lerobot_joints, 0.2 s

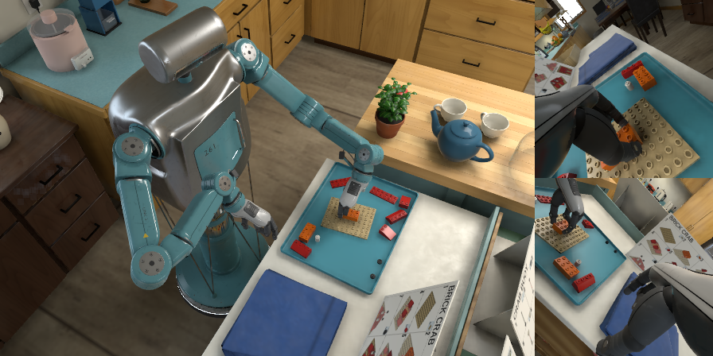R joints 71 45 -90 144 -151 92 -93, 352 -122 983, 0 0 -100, 99 16 0, 54, tips 15 0 124, 16 95 125, 6 43 74. L joints 42 20 -30 68 69 -83 -61, 493 151 859, -12 -3 -99, -16 99 -1, 15, tips 16 -26 124, 15 -67 125, 7 -45 63. Torso joints 366. Base. Camera 822 -668 2130, -38 49 -78, 83 56 -6
{"right_j1.pos": 70.7, "right_j2.pos": 45.0, "right_j3.pos": -89.6, "right_j4.pos": 143.9, "right_j5.pos": -150.7, "right_j6.pos": 92.4, "right_j7.pos": -93.1, "right_grip.pos": 57, "right_thumb_x.pos": 15.3, "right_thumb_y.pos": -0.3, "right_thumb_z.pos": 124.1, "right_index_x.pos": 15.6, "right_index_y.pos": 94.5, "right_index_z.pos": 125.0, "right_middle_x.pos": 6.2, "right_middle_y.pos": 43.4, "right_middle_z.pos": 74.4, "left_j1.pos": 41.8, "left_j2.pos": 20.4, "left_j3.pos": -29.6, "left_j4.pos": 68.5, "left_j5.pos": 68.8, "left_j6.pos": -82.9, "left_j7.pos": -61.3, "left_grip.pos": 16, "left_thumb_x.pos": 16.4, "left_thumb_y.pos": -25.6, "left_thumb_z.pos": 124.2, "left_index_x.pos": 14.8, "left_index_y.pos": -66.8, "left_index_z.pos": 125.0, "left_middle_x.pos": 6.7, "left_middle_y.pos": -44.6, "left_middle_z.pos": 63.0, "t1.pos": 365.9, "forward.pos": 0.0, "left.pos": 0.0, "turn_left.pos": 0.0}

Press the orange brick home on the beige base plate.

{"right_j1.pos": 70.7, "right_j2.pos": 45.0, "right_j3.pos": -89.6, "right_j4.pos": 143.9, "right_j5.pos": -150.7, "right_j6.pos": 92.3, "right_j7.pos": -93.1, "right_grip.pos": 57, "right_thumb_x.pos": 15.3, "right_thumb_y.pos": -0.5, "right_thumb_z.pos": 124.0, "right_index_x.pos": 15.6, "right_index_y.pos": 95.0, "right_index_z.pos": 125.0, "right_middle_x.pos": 6.2, "right_middle_y.pos": 43.4, "right_middle_z.pos": 74.2, "left_j1.pos": 42.8, "left_j2.pos": 19.9, "left_j3.pos": -30.0, "left_j4.pos": 66.3, "left_j5.pos": 69.9, "left_j6.pos": -83.9, "left_j7.pos": -64.5, "left_grip.pos": 0, "left_thumb_x.pos": 15.4, "left_thumb_y.pos": -39.6, "left_thumb_z.pos": 120.2, "left_index_x.pos": 16.7, "left_index_y.pos": -53.0, "left_index_z.pos": 121.1, "left_middle_x.pos": 6.7, "left_middle_y.pos": -44.6, "left_middle_z.pos": 63.0, "t1.pos": 365.9, "forward.pos": 0.0, "left.pos": 0.0, "turn_left.pos": 0.0}
